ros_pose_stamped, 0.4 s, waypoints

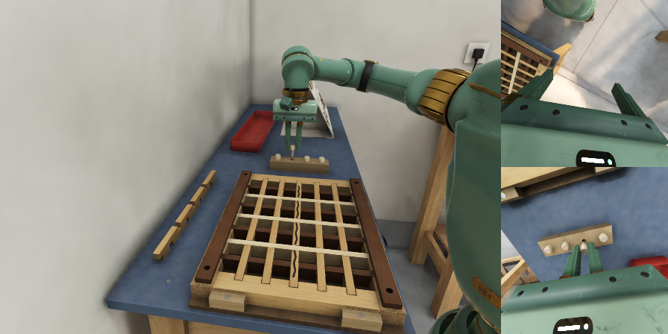R 392 -436 63, 0 0 -100, 94 -34 0, 15. L 356 206 221, 0 0 -100, 0 100 0, 110. Base. Camera 644 323 361, -16 -89 -42, -98 17 0
right_pose: {position: {x: 0.3920, y: -0.4356, z: 0.0629}, orientation: {x: -0.817, y: -0.576, z: 0.000, w: 0.002}}
right_gripper: {position: 0.0147}
left_pose: {position: {x: 0.3560, y: 0.2064, z: 0.2210}, orientation: {x: 0.001, y: -1.000, z: 0.001, w: 0.001}}
left_gripper: {position: 0.1100}
base: {forward: 0.0000, left: 0.0000, turn_left: 0.000}

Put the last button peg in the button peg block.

right_pose: {position: {x: 0.3918, y: -0.4350, z: 0.0441}, orientation: {x: -0.818, y: -0.576, z: -0.001, w: 0.001}}
right_gripper: {position: 0.0000}
left_pose: {position: {x: 0.3563, y: 0.2064, z: 0.2207}, orientation: {x: 0.001, y: -1.000, z: 0.001, w: 0.001}}
base: {forward: 0.0002, left: 0.0001, turn_left: 0.000}
